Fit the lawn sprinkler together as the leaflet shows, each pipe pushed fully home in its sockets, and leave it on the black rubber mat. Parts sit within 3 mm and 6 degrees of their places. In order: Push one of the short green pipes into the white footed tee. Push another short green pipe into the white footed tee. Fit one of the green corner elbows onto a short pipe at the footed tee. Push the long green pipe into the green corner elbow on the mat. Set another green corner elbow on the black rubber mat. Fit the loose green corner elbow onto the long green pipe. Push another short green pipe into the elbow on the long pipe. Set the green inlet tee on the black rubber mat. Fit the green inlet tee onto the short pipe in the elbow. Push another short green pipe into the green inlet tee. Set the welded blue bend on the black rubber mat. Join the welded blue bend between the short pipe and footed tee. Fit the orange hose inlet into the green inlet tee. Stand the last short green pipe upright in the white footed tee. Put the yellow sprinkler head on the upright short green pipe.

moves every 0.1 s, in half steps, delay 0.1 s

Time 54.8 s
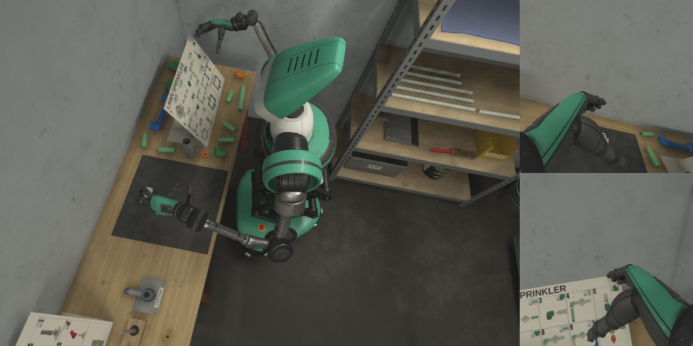C565 R459762528446565447419477554096t515488623i521606624m504606625r487607622l472604602e552798506 L427776361471554579596520521096t515512623i521394624m504394625r487393622l472396602e537798314

hold
R500494500 L500494500
R502482500e500484500 L502482500e503480495
R502466500e502468498 L502464500e505460493
R502452500500500502500e502454500 L502450500500500502500e505446493
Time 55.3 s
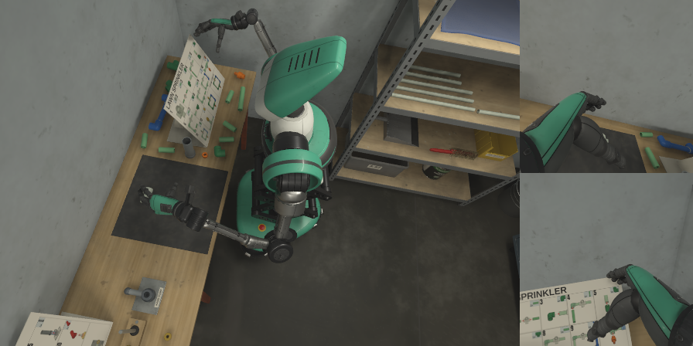C565 R459760528446565447419477554096t515488623i521606624m504606625r487607622l472604602e552797506 L427773361471554579596520521096t515512623i521394624m504394625r487393622l472396602e537797313

R502446500e501452504 L502446500e500446492
R502448500e499452506 L500448500e500448492
R500456500e500456502 L500456500e501450496
R498462500e502458500 L500462500e503454497
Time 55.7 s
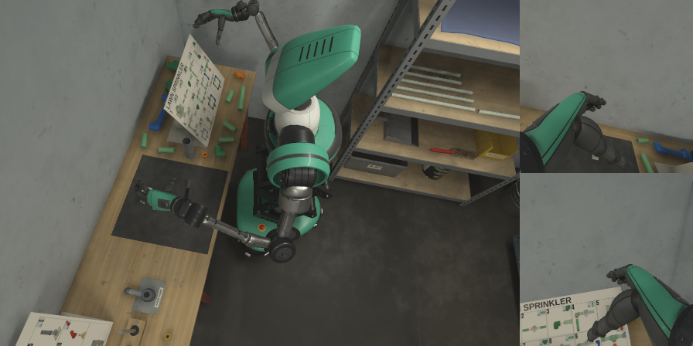C565 R460749528446565447419476554096t515488623i521606624m504606625r487607622l472604602e552787507 L428762361471554579595521521096t515512623i521394624m504394625r487393622l472396602e537786312

R498462500e502458500 L500462500e504454499
R500458500e502456500 L500460500e502454498
R500458500e502456500 L500458500e502452498
R500460500e502456500 L500460500e502452498
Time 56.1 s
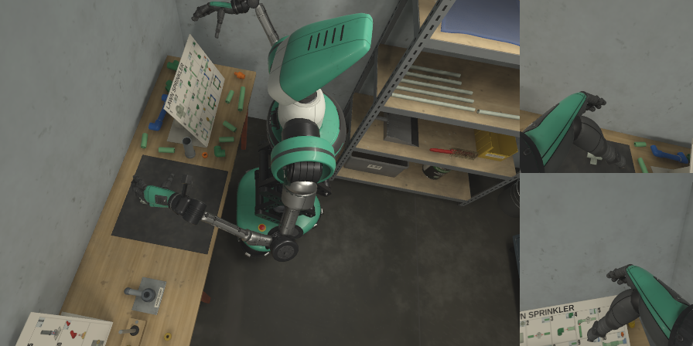C565 R460740528446565447419476554096t515488623i521606624m504606625r487607622l472604602e552778507 L428753361471554579596521521096t515512623i521394624m504394625r487393622l472396602e537776311

R500462500e502458500 L498462500e503452497
R500468500e503460495 L498470500e506454499
R498480500500500498500e505468493 L500482498500500498500e508462498
Le506480499
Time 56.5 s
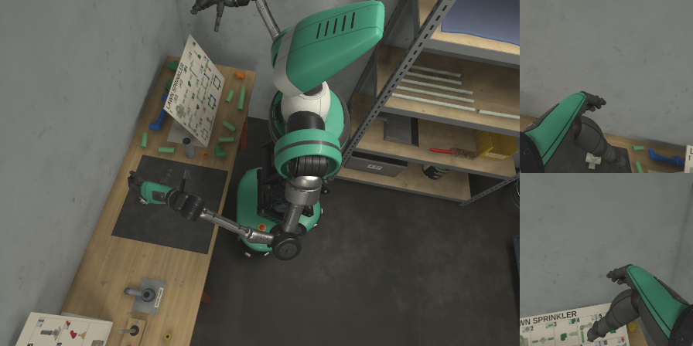C565 R459732528446565447419476554096t515488623i521606624m504606625r487607622l472604602e553769506 L427746361471554579596521521096t515512623i521394624m504394625r487393622l472396602e538766311

hold
R500502500
hold
hold
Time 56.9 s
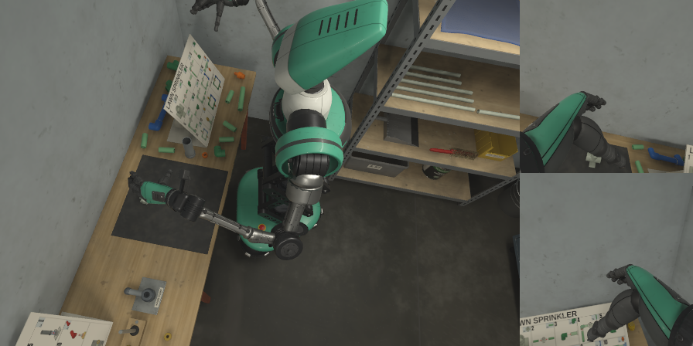C565 R459733528446565447419477554096t515488623i521606624m504606625r487607622l472604602e553767506 L427746361471554579596520521096t515512623i521394624m504394625r487393622l472396602e539763310

hold
Li499500500m500513500r500505501
Li496500500m500539491r500528499l501515506
Li495500500m501555468r501559478l505546502
Li496500500m502544454r502557452l507562477
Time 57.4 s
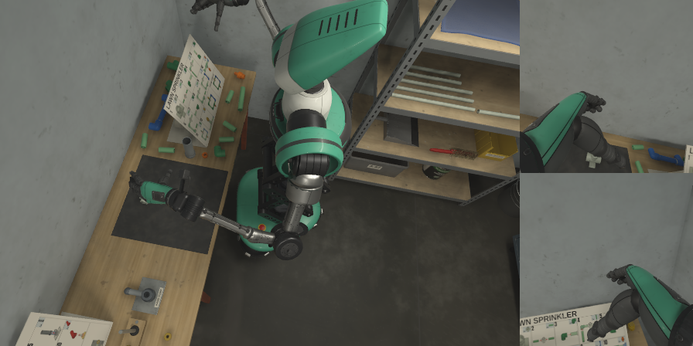C565 R459733528446565447419477554096t515488623i521606624m504606625r487607622l472604602e553767506 L427746361471554579596520521093t515512623i519395624m504413624r487404623l472400604e539763310

Lm502520462r503531449l505544453
Lm501505481r501506469l502515461
Ll500500480
hold
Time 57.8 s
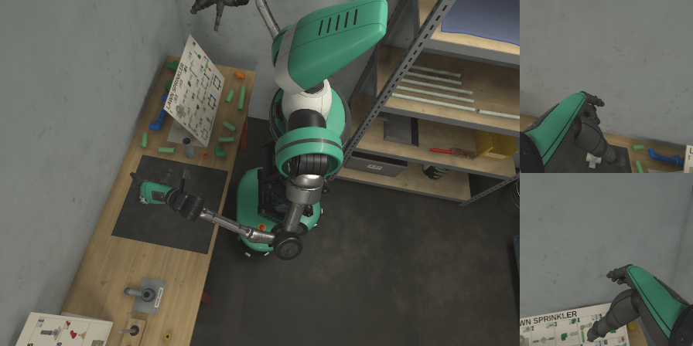C565 R459733528446565447419477554096t515488623i521606624m504606625r487607622l472604602e553767506 L427746361471554579596520521072t515512623i516395624m506456576r490460569l478462566e539763310

Ll501500498
Ri498500500m500487500r500495501 Ll501500499
Ri496500500m500461491r500472499l501485506
Ri495500500m501445468r501441477l505454502
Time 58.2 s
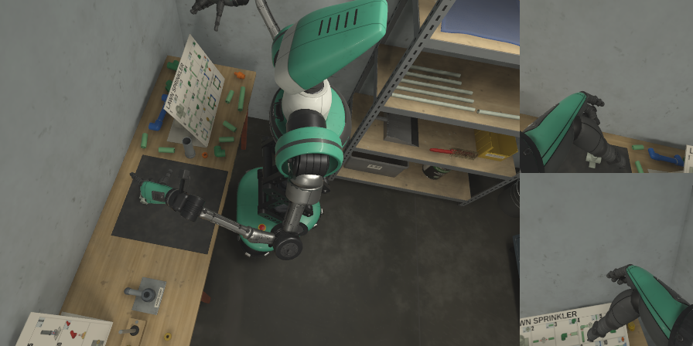C565 R459733528446565447419477554096t515488623i521606624m504603625r487605622l472604602e553767506 L427746361471554579596520521072t515512623i516395624m506457575r490460566l479461560e539763310

Rm502456454r502443452l507438477
Ri498500500m502480462r504470449l505456453
Rm501495481l502485461
Rl501500480
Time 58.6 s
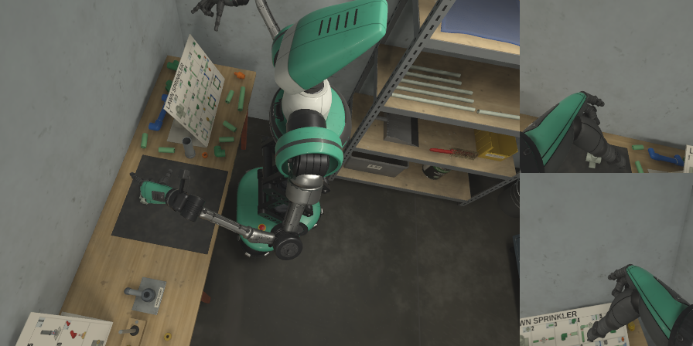C565 R459733528446565447419477554072t515488623i516604624m506544580r490540577l478539580e553767506 L427746361471554579596520521072t515512623i516395624m506457575r490460566l479461560e539763310

hold
Rr500500499l501500498 B500501498
Rl500500499 B500505490
B500512476
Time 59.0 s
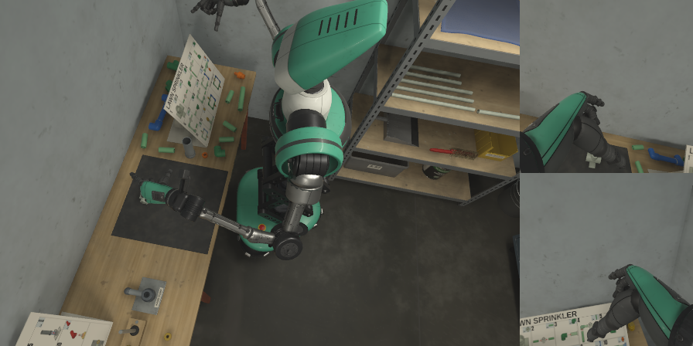C565 R460733528446565447419477554072t515488623i515606624m506544575r490540566l479539561e554767506 L427746361471554579596520521072t515512623i516395624m506457575r490460566l479461560e539763310

B501519461
L500500494 B502526449
B503531439
B503535431
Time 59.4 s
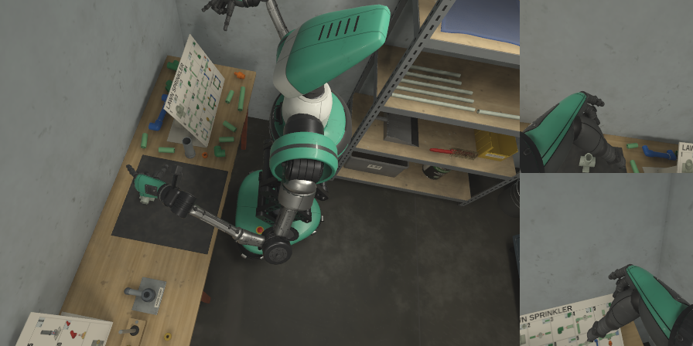C565 R472733530441565452425477562072t515488623i515606624m506544575r490540566l479539560e563767498 L423745367480555581597520511072t515512623i516395624m506457575r490460566l479461560e528763305

B503537426
B503537424
B503536425
B503535429
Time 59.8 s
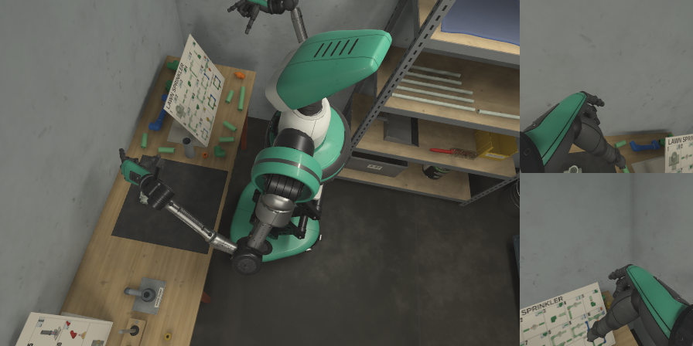C565 R497732529432565466440477576072t515488623i515606624m506544575r490540566l479539560e579767479 L415746380497554584597520490072t515512623i516395624m506457575r490460566l479461560e505763297

B503532436
B502527446
B501521458
B501514471
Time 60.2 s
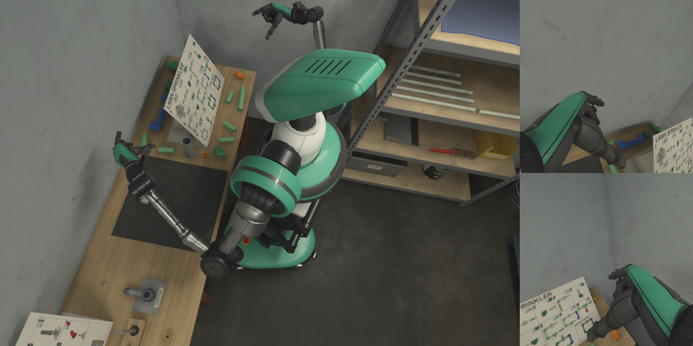C565 R519732523427565480455477586072t515488623i515606624m506544575r490540566l479539560e590767459 L410746393513554583594520472072t515512623i516395624m506457575r490460566l479461560e483763295

B501507485
hold
hold
hold
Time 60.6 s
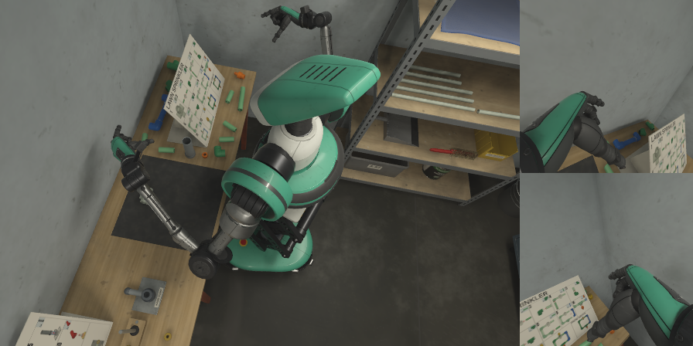C565 R525732522426565484460477589072t515488623i515606624m506544575r490540566l479539560e593767453 L409746397518554582592520467072t515512623i516395624m506457575r490460566l479461560e476763295

hold
hold
hold
hold
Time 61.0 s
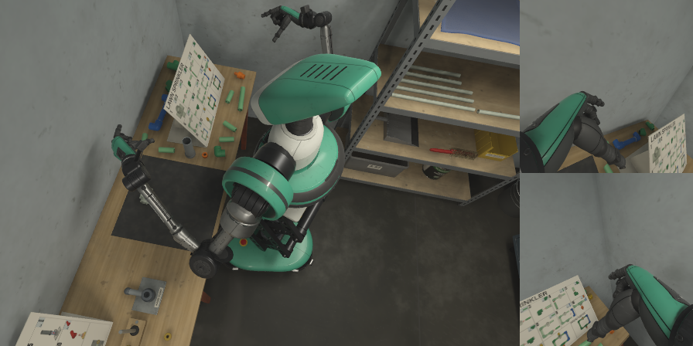C565 R525732522426565483460477589072t515488623i515606624m506544575r490540566l479539560e593767453 L409746397518554582592520467072t515512623i516395624m506457575r490460566l479461560e476763295

hold
hold
R496502499
R486504494497498497500
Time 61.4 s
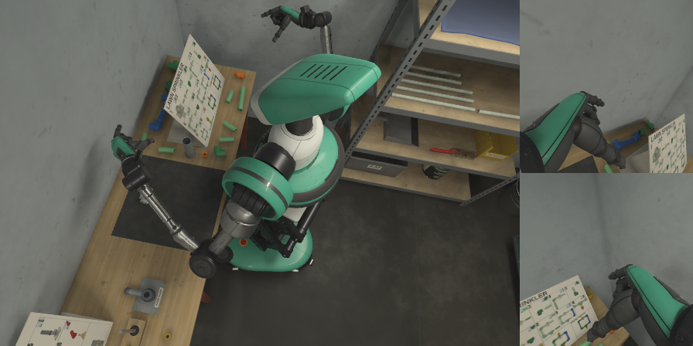C565 R525733522426565483460477589072t515488623i515606624m506544575r490540566l479539560e593767453 L409746397518554582592520467072t515512623i516395624m506457575r490460566l479461560e476763295

R475510489493498496500
R463516486490498493500e492500508
R452520480489496492500e486500511
R442524473487494490500e486498514
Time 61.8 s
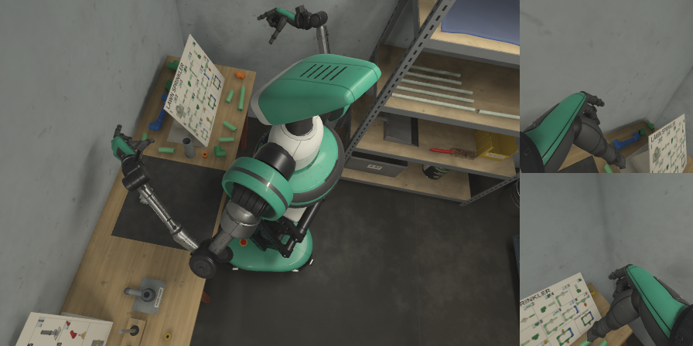C565 R520735520428567480458482589072t515488623i515606624m506544575r490540566l479539560e592767454 L409746397518554582592520467072t515512623i516395624m506457575r490460566l479461560e476763295

R433528468486496486500e487496516
R428534459483496483500e484496518
R426538452484498482500e482496518
R425544445484498479500e482496518
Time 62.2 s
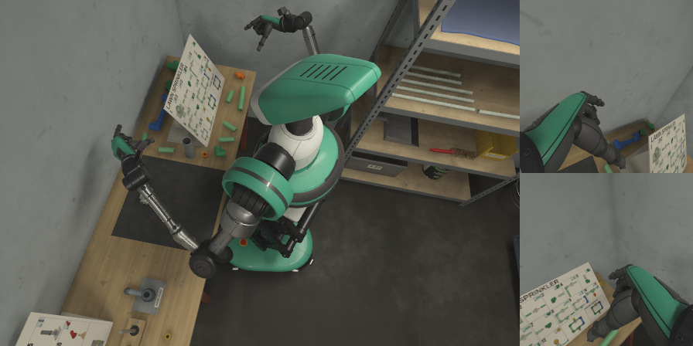C565 R507741513436571470454496589072t515488623i515606624m506544575r490540566l479539560e589766458 L409746397518554582592520467072t515512623i516395624m506457575r490460566l479461560e476763295

R425548439486500477500
R426550432487502476500
R432554427491504475500
R440554424494504475500e480490523
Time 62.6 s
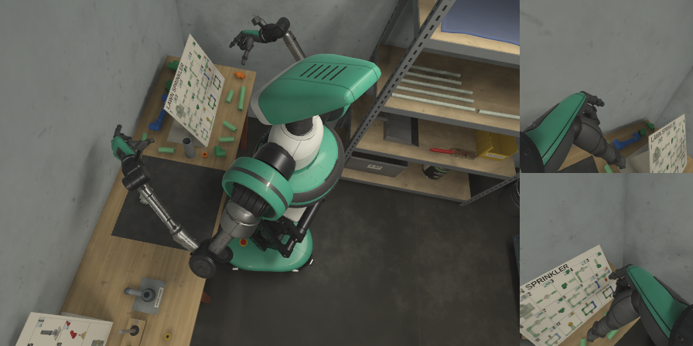C565 R491752500448576462455513588072t515488623i515606624m506544575r490540566l479539560e585765462 L409746397518555582592520467072t515512623i516395624m506457575r490460566l479461560e476763295

R449556421497506475500e483490523
R459560419499508476500e483490520
R467562419503510477500e483490517
R477560421507512479500e484488518
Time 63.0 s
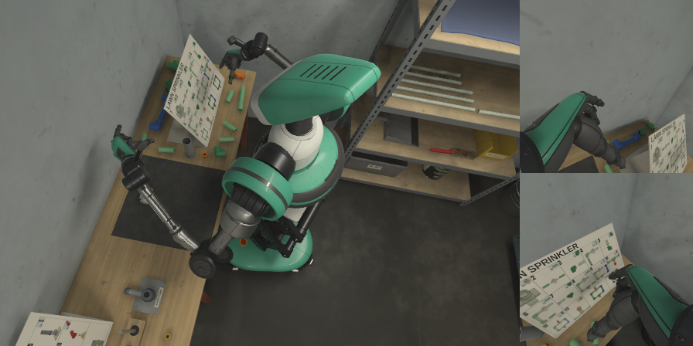C565 R480764483461584462462523590072t515488623i515606624m506544575r490540566l479539560e580763466 L409746397518555582592520467072t515512623i516395624m506457575r490460566l479461560e476763295

R487558425508512483500e486488517
R497558429510512484500e489490517
R506554435513512487500e490490516
R514550441514512491500e492488514
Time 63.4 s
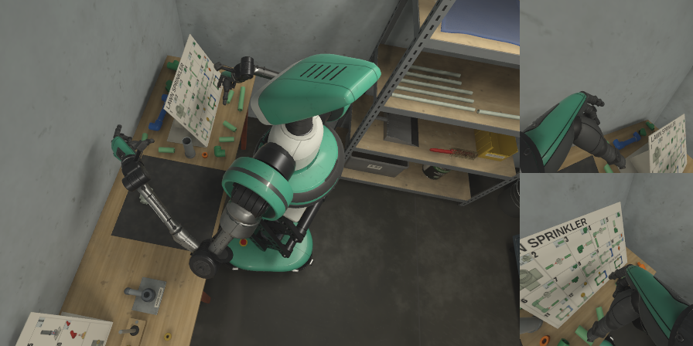C565 R478777468470590470474522594072t515488623i515606624m506544575r490540566l479539560e577761470 L409746397518554582592520467072t515512623i516395624m506457575r490460566l479461560e476763295

R520548446514512494500e494488514
R523544452513510496500e494490514
R525538458513510499500e496490513
R528534463511508500500e497490511
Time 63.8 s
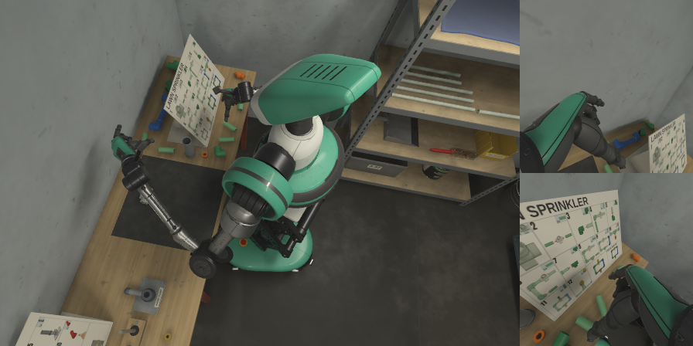C565 R481787456472594483483513598072t515488623i515606624m506544575r490540566l479539560e576759473 L409746397518554582592520467072t515512623i516395624m506457575r490460566l479461560e476763295

R528528469510508501500e499490510
R528526474510506501500e500492508
R525520477508506503500e500492508
R523516483506504503500e500494506
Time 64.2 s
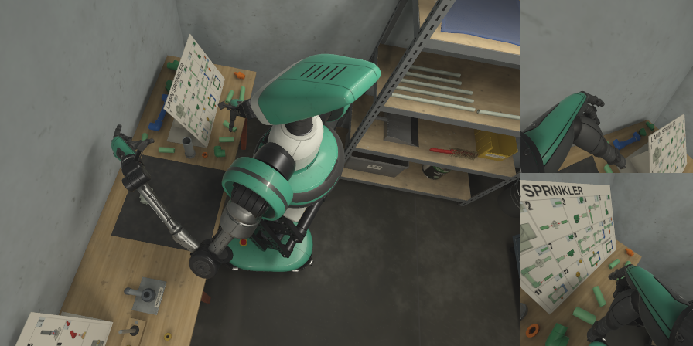C565 R487794450470595492489505599072t515488623i515606624m506544575r490540566l479539560e575757475 L409746397518554582592520467072t515512623i516395624m506457575r490460566l479461560e476763295

R518512487506504503500e500494506
R516510490e501496504
R510506493501502501500e500496503
hold
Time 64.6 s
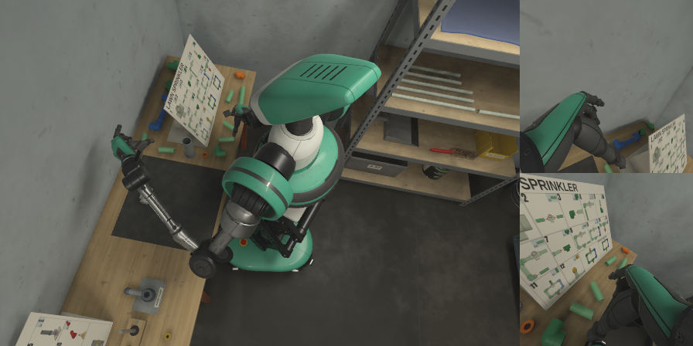C565 R491797447468595497492500600072t515488623i515606624m506544575r490540566l479539560e575756476 L409746397518554582592520467072t515512623i516395624m506457575r490460566l479461560e476763295

hold
hold
R500516500t500504501i500496501
R501534499500498500500t500510502i500491502
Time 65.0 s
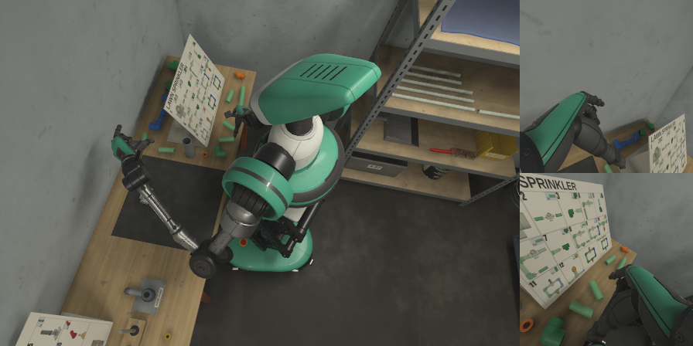C565 R492798447467595497492500600072t515488623i515605624m506544575r490540566l479539560e575755476 L409746397518554582592520467072t515512623i516395624m506457575r490460566l479461560e476763295

R501552499t500512501i500488501
R503560500t500512500i500487500
R501552501t500510500i500489500
R500536500t500511500i500488500
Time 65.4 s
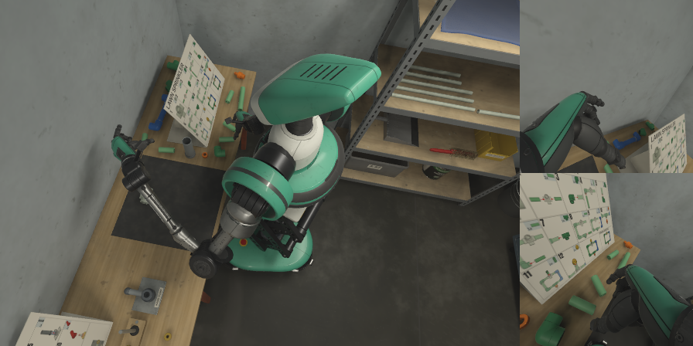C565 R492809447468595497492500600049t515503625i515589625m506544575r490540566l479539560e577757474 L409746397518554582592520467072t515512623i516395624m506457575r490460566l479461560e476763295

R500518500t500512500i500488500
Rt500511500i500494500
Rt500503500i500495500
Rt500502500
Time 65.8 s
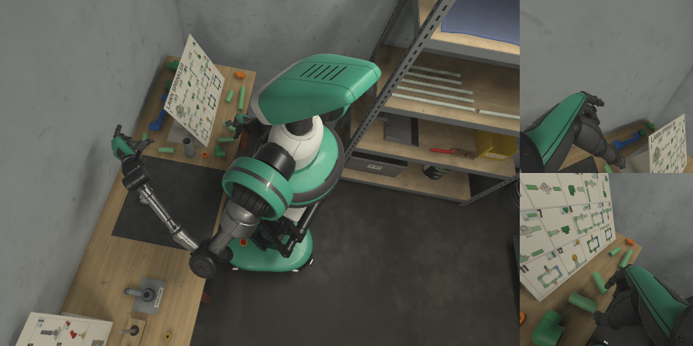C565 R492812447468595497492500600030t515516625i515578625m506544575r490540566l479539560e578758473 L409746397518554582592520467072t515512623i516395624m506457575r490460566l479461560e476763295

Rt500502500
Rt500508499i500491499m500500499r500500499l500500499
Rt500502500i499500500r500499500
Rr500500501
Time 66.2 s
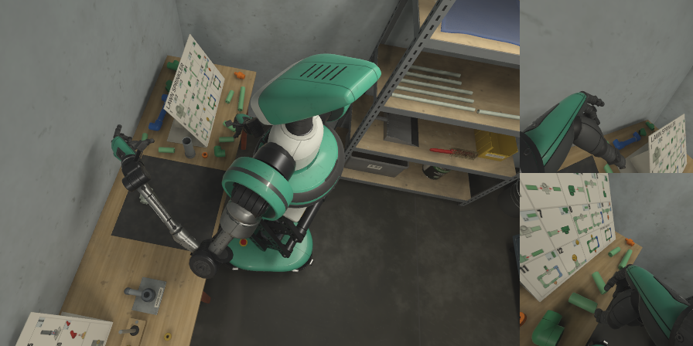C565 R492812447468595497492500600022t515521624i515571625m506543574r490540566l478539559e578758473 L409746397518554582592520467072t515512623i516395624m506457575r490460566l479461560e476763295

Ri500504500m500500501r500500501l501500500
hold
R500502500
R497508497
R494516494503502500500
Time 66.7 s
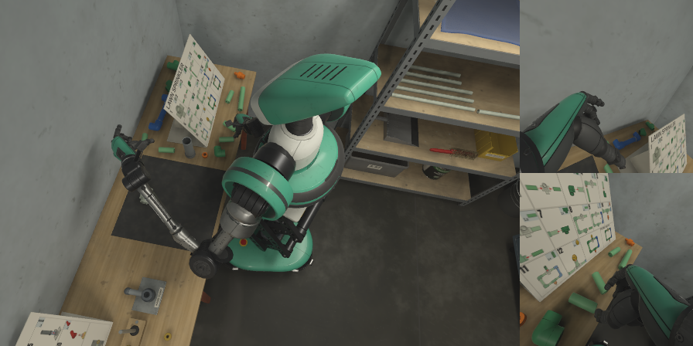C565 R492812447468595497492500600026t515519625i515575625m506543575r490540566l479539559e578758473 L409746397518554582592520467072t515512623i516395624m506457575r490460566l479461560e476763295

R487526493e482514490
R482536493
R473544496
R470548496
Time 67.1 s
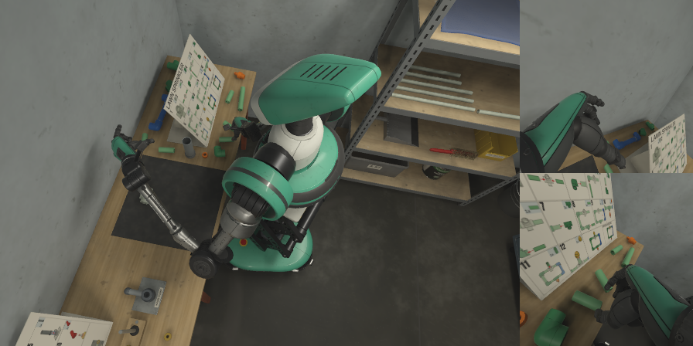C565 R489818446468595499493499600026t515519625i515575625m506543575r490540566l479539559e574761471 L409746397518554582592520467072t515512623i516395624m506457575r490460566l479461560e476763295

R475540497
R480530497t500503500i500498500
R487518499t500504499m500500499r500500499
R494510500t500508498i500494499m500500498r500500498l500500499
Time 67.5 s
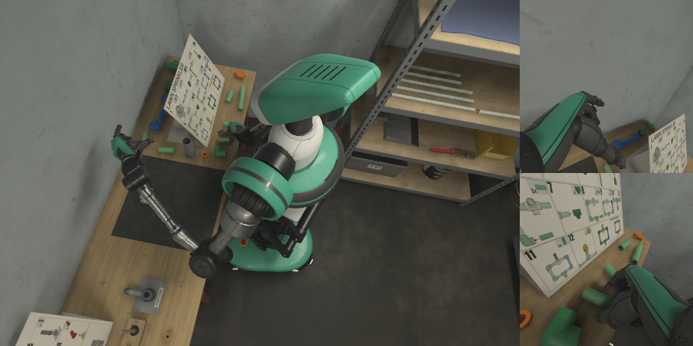C565 R484826445468595499493499600025t515519625i515575625m506543575r490540566l479539559e570764467 L409746397518554582592520467072t515512623i516395624m506457575r490460566l479461560e476763295

R499504501t500505500i500497500m500501500r499500500l500500501
Ri500497501m500500501r500500501l500500501
Rt500501501i500497501r500500501
Rt500503500i500495500
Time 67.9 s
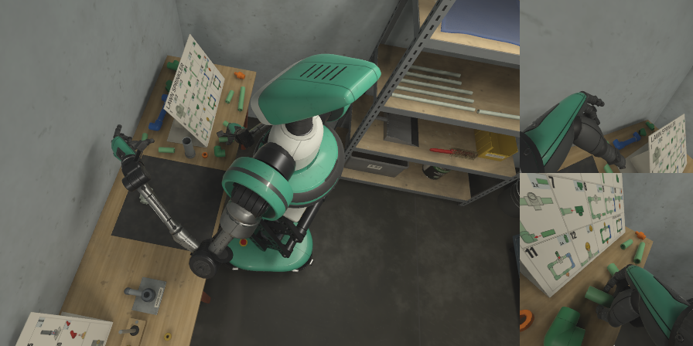C565 R483828445468595499493499600017t515526624i515571625m506544574r490540566l479539560e570765466 L409746397518554582592520467072t515512623i516395624m506457575r490460566l479461560e476763295

Rt500504500i500494500
Rt500504500i500494500
Rt500501500i500497500
Rt500504499i500495498m500500499r500500499l500500499
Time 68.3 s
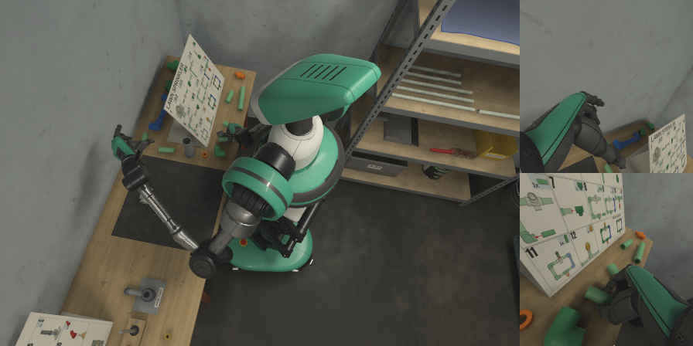C565 R483828445468595498493499600011t515528625i515566626m506543574r490540566l479539560e570765466 L409746397518554582592520467072t515512623i516395624m506457575r490460566l479461560e476763295

Rt500509497i501491497m500500497r500500497l500500498
Rt501513496i502488496l501500497
Rm500500497r500500497
Rt501513497i501488497m500500497r500500497l501501497
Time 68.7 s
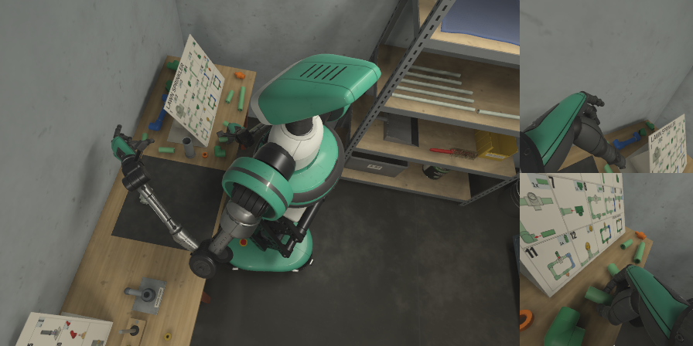C565 R483828445468595498493499600010t515529624i515564625m506544572r490540564l479539558e570765466 L409746397518554582592520467072t515512623i516395624m506457575r490460566l479461560e476763295

Rm500500497r500500497
Rm500500497r500500497l500500498
R499496499i502487496m500500497r500500497l500500498 L500502497
R500484500 L497510489
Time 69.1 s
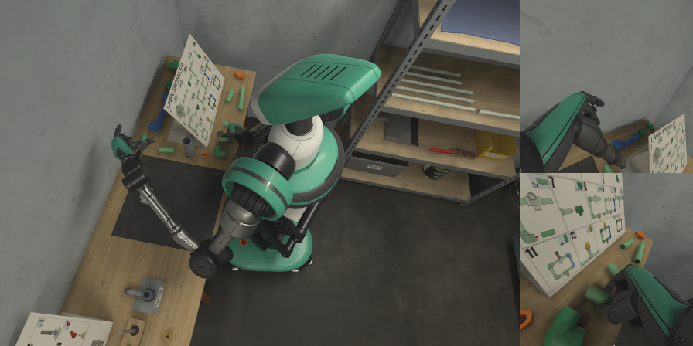C565 R483828445468595498493499600009t515530624i515564626m506544568r490540561l479540555e570765466 L409746397518554582592520467072t515512623i516395624m506457575r490460566l479461560e476763295

R500468500m500500497r500501498l500501498e497492511 L493520476
R501446501501496499500e499484518 L487536459497502500500
R500424500503492500500e501480524 L483550443496504499500
R500402500503486500500m500501498r500501498l500501499e504474530 L477564426494506497500
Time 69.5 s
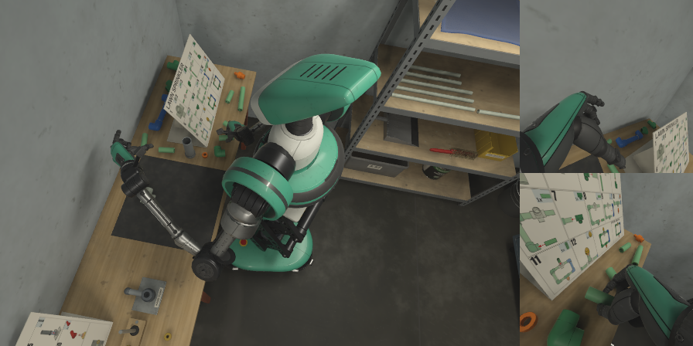C565 R483821445468595498492499600010t515529624i515564625m507544565r490541558l479540552e570763468 L407750393518555582592520466072t515512623i516395624m506457575r490460566l479461560e479763293

R497388500503480500500e503468534 L473576414494510497500
R493384496503476500500e496468533 L470580408492512497500
R482388490503474500500t501513496r499502499e482472527 L470582408490512496500
R460406475503472500500e456488513 L472582410490512496500
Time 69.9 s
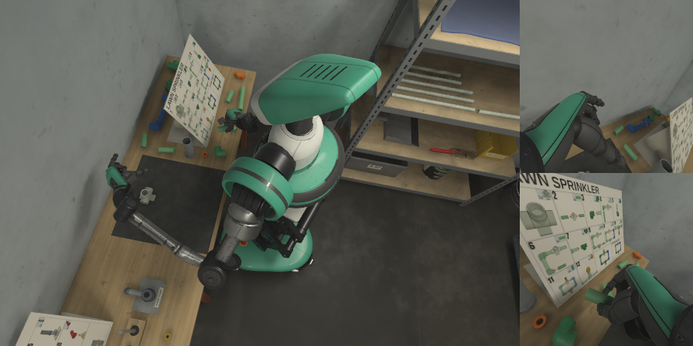C565 R482799445468595496478497598010t515530624i515563625m507545563r490541556l478541551e570757475 L402765375524558578590516460072t515512623i516395624m506457575r490460566l479461560e484761287

R435426461503472500500e432502497 L472580410489514497500
R416456448503470500500e419510482 L473576414490512499500
R408476442503468503500t501511497i502489497e419508476 L474568421492508497500
R408492439503468503500t501510498i502490498e424506475 L480558435494506497500
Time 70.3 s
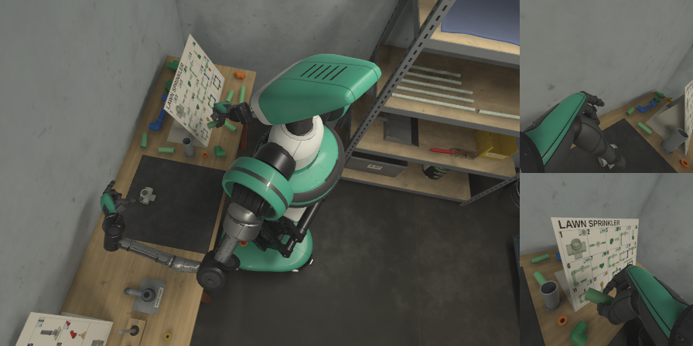C565 R471783437469595492459495591009t515530624i515563625m507545563r490543556l478541551e557756475 L397783356532562571586511451072t515512623i516395624m506457575r490460566l479461560e482760286

R409498441503468503500t501511497i502489497e428502473 L484546448
R408500442503466503500t501512496i502487496e432498472 L489532463
R407502441501466504500t501513496e435494472 L493522476
R407502441501466504500e436490470 L497512489499500501500
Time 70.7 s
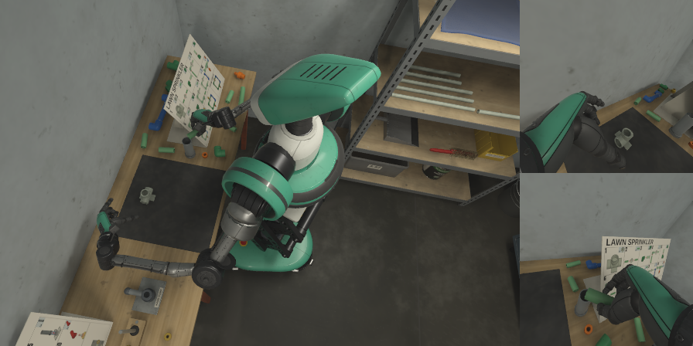C565 R451782424471595487438492578009t515530624i516563626m507545563r490543556l478541551e541757469 L393793344535563569585509448072t515512623i516395624m506457575r490460566l479461560e479759287

R407502441501466504500e439488468
R408500442503466506500e439484465
R408502442503468506500e441482463
R408510442501468504500e442482456
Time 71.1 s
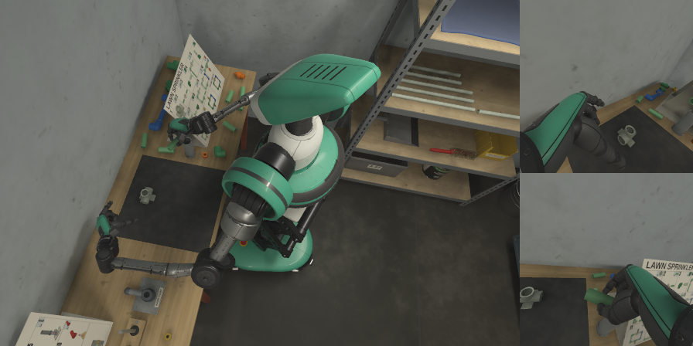C565 R432782411472594482421489561009t515530624i516563626m507545563r490543556l478541551e528754462 L393794343535564568585509448072t515512623i516395624m506457575r490460566l479461560e478759288

R408524442500468506500e446482452
R418548449500470506500
R433572459500472506500
R459598476499474504500
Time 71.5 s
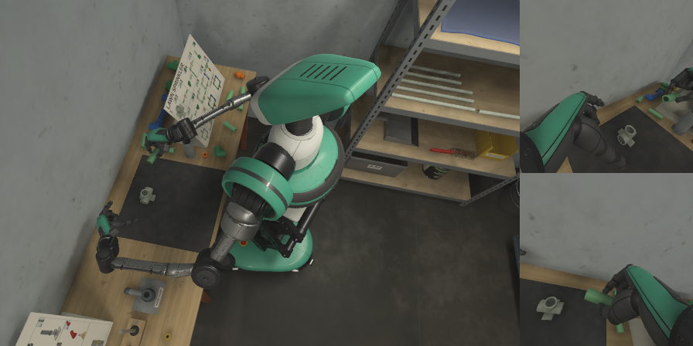C565 R413787399475594477410486541009t515530624i516563626m507545563r490543556l478541551e516750452 L393794343535564568585509448072t515512623i516395624m506457575r490460566l479461560e478759288

R482612490499474504500
R494614497500478503500
R500606494500484503500e496508476
R501590490500488503500e489498475
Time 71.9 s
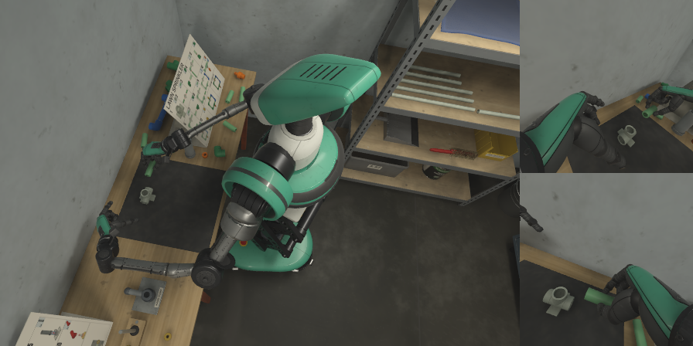C565 R407808395478594473404484524009t515530624i516563626m507545563r490543556l478541551e514753445 L393794343535564568585509448072t515512623i516395624m506457575r490460566l479461560e478759288

R500572492500492503500e490502467
R499550490e494506466
R501534490e497506472
R503516494t502511497i501489497
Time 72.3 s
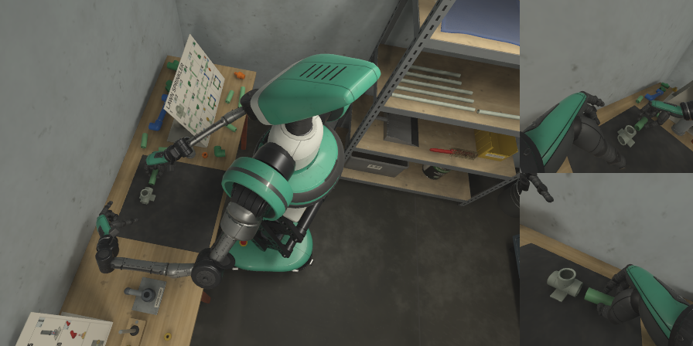C565 R406823393478593471403483517009t515530624i516563626m507545563r490543556l478541551e512753438 L393794343535564568585509448072t515512623i516395624m506457575r490460566l479461560e478759288

Rt501507498i500493498
R500500500t501506499i500495499m500500501r500500501
Rm500500502r500499502l501500501
hold
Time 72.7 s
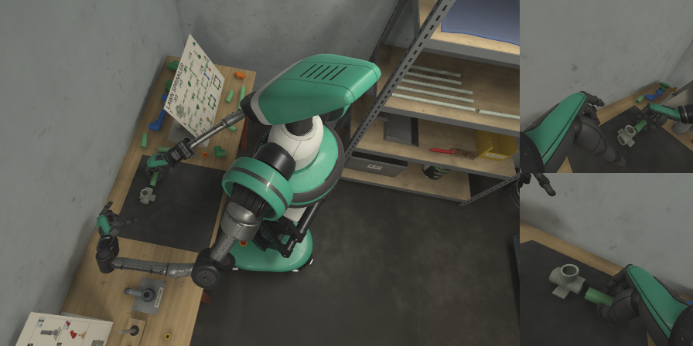C565 R407825392478593471403483518010t515530624i515564626m507545563r490543556l478541551e512753436 L393794343535564568585509448072t515512623i516395624m506457575r490460566l479461560e478759288

Ri501493498m500500502l500499501
hold
hold
hold
